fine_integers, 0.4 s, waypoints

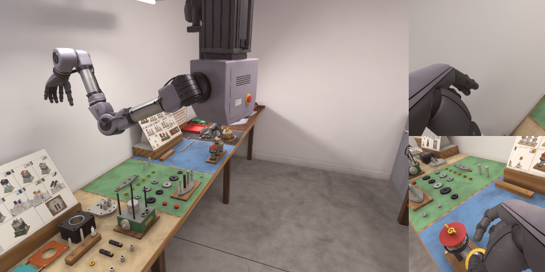R 357 -478 968, -54 36 -76, 70 69 -17, 10, tips 16 29 108, 22 64 110, 5 43 71, -11 40 63, -27 37 57. L 592 424 1370, 0 0 -100, -100 0 0, 96, tips 15 12 123, 26 -105 124, 5 -106 125, -16 -106 122, -40 -102 103. Base. Camera -585 944 1618, 56 -75 -35, -80 -60 0
35745,-47846,96829,-10105,-22248,-1443,1011,1617,2854,10824,2242,6399,10988,500,4331,7130,-1139,4034,6322,-2706,3747,5689,59249,42445,136999,22213,-22212,11,9600,1502,1199,12308,2592,-10543,12443,500,-10619,12530,-1612,-10633,12168,-3972,-10202,10318,0,0,0

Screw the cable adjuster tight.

35691,-47777,96972,-10099,-22211,-1483,989,1521,2785,11026,2241,6589,11286,500,4329,7628,-1146,4024,6512,-2710,3758,5902,59254,42449,136999,22218,-22215,5,9600,1500,1194,12310,2592,-10540,12445,500,-10616,12531,-1611,-10632,12168,-3972,-10201,10319,19,10,4
